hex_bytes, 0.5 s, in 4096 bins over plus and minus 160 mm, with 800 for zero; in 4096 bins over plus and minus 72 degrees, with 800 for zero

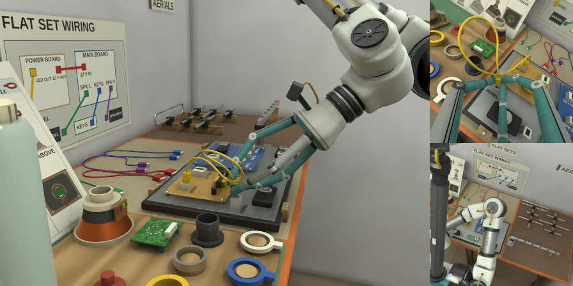R 43 240 544, -75 66 2, 13 12 98, 8, tips 0 -16 203, 11 -1 201, 1 3 198. Base. Camera 1042, 0 29 96, 100 -1 0

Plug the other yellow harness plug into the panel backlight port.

9DC8057077D27A5763FFF800800800800800800800800800800800800
